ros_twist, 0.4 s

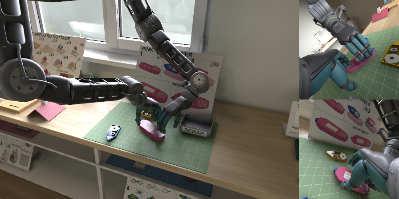R 273 52 50, -8 5 -100, 47 88 0, 65, tips 15 7 125, 21 87 126, 4 87 125, -12 87 122. L 372 48 41, -10 -14 -99, 58 80 -17, 64, tips 15 -8 125, 21 -86 126, 4 -86 125, -12 -87 122. Base. Camera 572 -697 593, -31 82 -48, 93 37 2

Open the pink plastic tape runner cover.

right_twist: {linear: {x: 0.002, y: 0.002, z: -0.003}, angular: {x: 0.00, y: 0.02, z: 0.00}}
right_gripper: {position: 0.065}
right_thumb: {thumb_x: 0.000, thumb_y: 0.000, thumb_z: 0.000}
right_index: {index_x: 0.000, index_y: 0.000, index_z: 0.000}
right_middle: {middle_x: 0.000, middle_y: 0.000, middle_z: 0.000}
right_ring: {ring_x: 0.000, ring_y: 0.000, ring_z: 0.000}
left_twist: {linear: {x: -0.001, y: -0.009, z: -0.002}, angular: {x: 0.00, y: 0.00, z: 0.00}}
left_gripper: {position: 0.064}
left_thumb: {thumb_x: 0.000, thumb_y: 0.000, thumb_z: 0.000}
left_index: {index_x: 0.000, index_y: 0.000, index_z: 0.000}
left_middle: {middle_x: 0.000, middle_y: 0.000, middle_z: 0.000}
left_ring: {ring_x: 0.000, ring_y: 0.000, ring_z: 0.000}
cmd_vel: {linear: {x: 0.000, y: 0.000}, angular: {z: 0.000}}
